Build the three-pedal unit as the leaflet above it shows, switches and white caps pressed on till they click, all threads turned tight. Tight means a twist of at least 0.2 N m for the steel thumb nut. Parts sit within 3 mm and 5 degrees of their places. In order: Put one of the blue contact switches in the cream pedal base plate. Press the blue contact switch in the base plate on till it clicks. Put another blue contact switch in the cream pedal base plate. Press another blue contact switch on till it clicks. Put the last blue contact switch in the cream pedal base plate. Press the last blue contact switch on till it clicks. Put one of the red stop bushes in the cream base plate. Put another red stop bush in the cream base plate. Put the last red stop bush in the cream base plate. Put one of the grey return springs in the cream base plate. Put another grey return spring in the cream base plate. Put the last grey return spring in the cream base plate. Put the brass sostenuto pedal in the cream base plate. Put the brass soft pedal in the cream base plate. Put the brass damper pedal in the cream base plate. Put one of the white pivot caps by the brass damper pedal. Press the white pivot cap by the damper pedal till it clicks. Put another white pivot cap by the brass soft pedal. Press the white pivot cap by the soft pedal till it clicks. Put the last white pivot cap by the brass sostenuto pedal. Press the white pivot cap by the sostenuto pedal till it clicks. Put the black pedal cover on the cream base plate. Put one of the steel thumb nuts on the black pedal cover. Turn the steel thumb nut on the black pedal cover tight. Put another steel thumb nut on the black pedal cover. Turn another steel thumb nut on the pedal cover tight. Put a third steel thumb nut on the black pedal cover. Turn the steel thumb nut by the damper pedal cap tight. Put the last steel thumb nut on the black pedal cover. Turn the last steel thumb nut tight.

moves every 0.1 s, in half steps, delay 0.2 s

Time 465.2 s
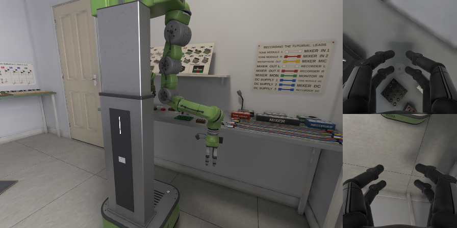C514 R556615445500600500523500597060t518462647i518538647m482538647r482462647e496534490 L445556643488578562598499520019t519518647i518482646m482482646r482518646e423519534

L391492492498478501500m500510497
L391494492498478501500r500490497
L391492492498478501500
L392494491497480499500
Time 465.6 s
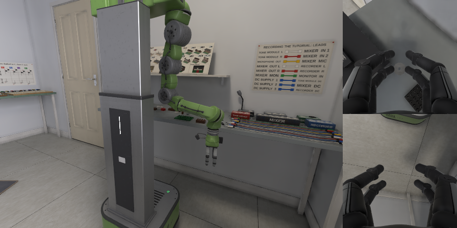C514 R556615445500600500523500597060t518462647i518538647m482538647r482462647e496534490 L422555641480579558594499534019t519518647i518482646m482481647r482518647e420517530

L392494491497480499500
L391492492498478501500m500511496
L391492492498478501500r500490496
L391492492498480501500
